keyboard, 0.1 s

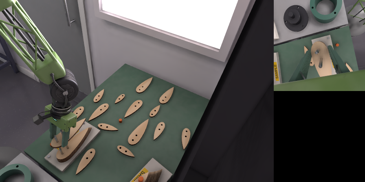R -265 701 433, -19 94 -29, -84 0 55, 52. Camera 827, 3 70 71, 100 -4 0

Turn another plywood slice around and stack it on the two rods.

> f7 k3 j2 x4
